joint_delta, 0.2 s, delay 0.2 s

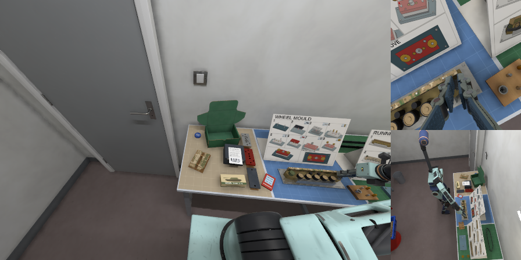R joints 81 65 28 65 -6 39 -53, 392 -610 86, 41 -10 -91, -25 -97 -1, 10. Torso joints 409. Base. Head 6 46. Camera 0 143 747, 69 7 -72, 10 -100 0

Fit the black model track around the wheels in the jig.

R501478500509502511506500 B500500500
